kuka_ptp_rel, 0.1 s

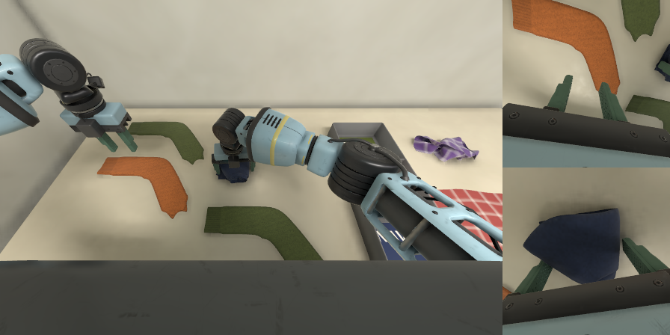R joints 91 -3 -84 60 65 -83 57, 542 56 822, 7 1 -100, 10 -99 -1, 109. L joints 112 59 -87 101 90 -92 42, 500 343 984, 1 0 -100, 1 -100 0, 43. Torso joints 444. Base. Head 0 54. Camera 166 0 1347, 59 0 -81, 0 -100 0

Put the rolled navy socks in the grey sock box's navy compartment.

R: PTP_REL {A1 -0.17, A2 -0.15, A3 -0.07, A4 -0.34, A5 -0.12, A6 0.22, A7 -0.12}
